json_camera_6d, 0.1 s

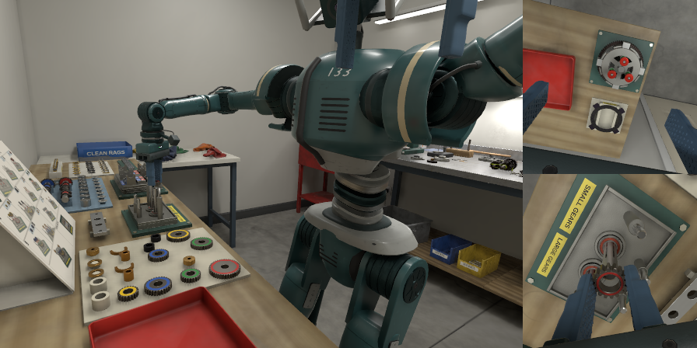R -332 20 958, -3 97 23, -23 22 -95, 28. L 128 -122 305, -3 97 23, 51 21 -83, 110. Base. Camera 379, 3 -97 -23
{"right": {"position": [-0.332, 0.020, 0.958], "rotation": [0.973, 0.078, -0.218, -0.230, 0.216, -0.949], "gripper": 0.028}, "left": {"position": [0.128, -0.122, 0.305], "rotation": [0.859, -0.089, 0.505, 0.512, 0.210, -0.833], "gripper": 0.110}, "base": [0.000, 0.000, 0.000]}

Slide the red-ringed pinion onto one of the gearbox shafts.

{"right": {"position": [-0.332, 0.032, 0.961], "rotation": [0.973, 0.082, -0.217, -0.230, 0.215, -0.949], "gripper": 0.000}, "left": {"position": [0.128, -0.122, 0.305], "rotation": [0.859, -0.089, 0.505, 0.512, 0.210, -0.833], "gripper": 0.110}, "base": [0.000, 0.000, 0.000]}
